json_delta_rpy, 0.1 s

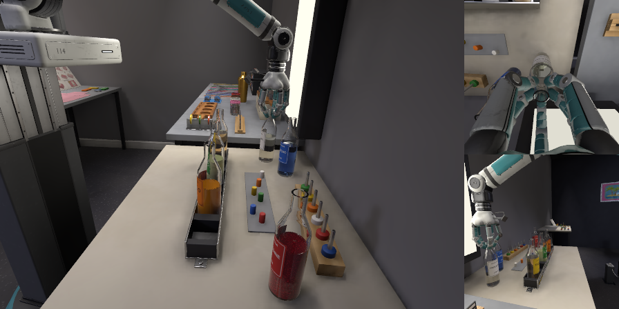R 719 273 191, 0 0 -100, 69 72 0, 20, tips 0 -21 146, 20 -7 147, 10 14 146, -9 12 146, -16 -5 146. Base. Camera 747 -640 401, -17 90 -39, 98 20 4

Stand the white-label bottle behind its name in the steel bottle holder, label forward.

{"arm": {"position": {"x": -3.4, "y": -6.2, "z": 7.9}, "rotation": {"roll": 0.1, "pitch": -0.2, "yaw": 0.2}, "grip": 0.03, "thumb": {"thumb_x": 0.0, "thumb_y": 0.9, "thumb_z": -0.9}, "index": {"index_x": -0.9, "index_y": 0.4, "index_z": -0.8}, "middle": {"middle_x": -0.8, "middle_y": -0.9, "middle_z": -0.8}, "little": {"little_x": 0.9, "little_y": 0.1, "little_z": -0.8}}}
